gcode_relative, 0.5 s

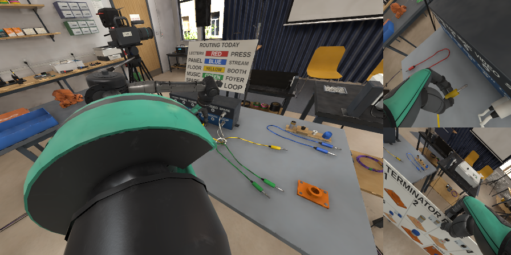R 582 -330 372, -6 0 -100, 71 70 -4, 0, tips 15 40 125, 21 53 126, 5 51 123, -13 48 122, -26 48 108. L 280 557 77, 16 -19 -97, 53 -81 24, 9, tips 15 -34 125, 24 -58 125, 7 -58 125, -10 -43 56, -22 -42 50. Base. Head 69 37. Camera 72 81 481, 23 74 -63, 93 -36 -9

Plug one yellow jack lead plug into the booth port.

T1 M100 (thumb) 1.0 0.1 -0.9
T1 M100 (little) -1.3 1.2 0.1
T2 G91 G1 X4.6 Y3.2 Z-24.1 A4.8 B3.0 C0.8 S0.0
